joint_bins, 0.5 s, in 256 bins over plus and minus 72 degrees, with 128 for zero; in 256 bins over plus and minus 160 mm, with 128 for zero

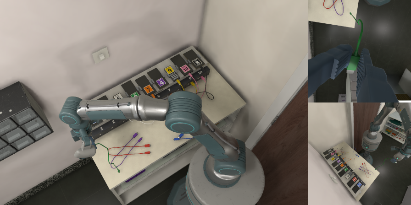R joints -49 25 82 9 77 -36, 370 448 1304, -17 4 -99, -98 12 17, 14. Torso joints 346. Base. Camera -120 429 2403, 42 -24 -88, -55 -84 -3

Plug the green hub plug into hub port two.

130 127 131 131 124 142 22 128 128 128 128
